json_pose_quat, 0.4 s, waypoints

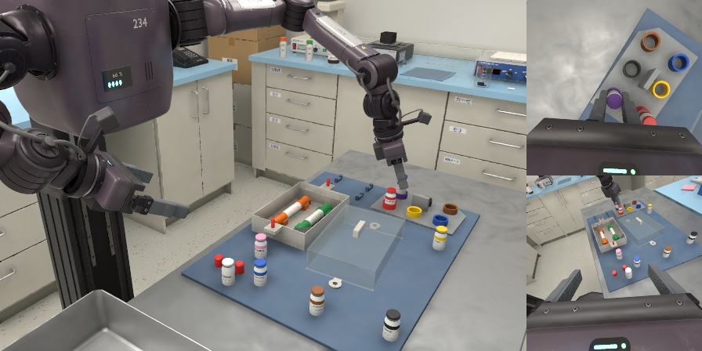R 352 -142 1072, 19 84 -51, 95 -28 -11, 110. L 550 465 907, 31 15 -94, 45 -89 0, 23. Base. Camera 868 -600 1420, -52 74 -43, 82 57 0
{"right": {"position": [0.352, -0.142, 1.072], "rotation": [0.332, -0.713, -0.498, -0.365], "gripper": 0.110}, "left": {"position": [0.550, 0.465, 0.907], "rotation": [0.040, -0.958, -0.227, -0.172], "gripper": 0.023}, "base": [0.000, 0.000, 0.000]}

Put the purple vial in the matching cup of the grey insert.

{"right": {"position": [0.351, -0.142, 1.073], "rotation": [0.333, -0.713, -0.497, -0.365]}, "left": {"position": [0.550, 0.466, 0.894], "rotation": [0.039, -0.958, -0.227, -0.171], "gripper": 0.038}}
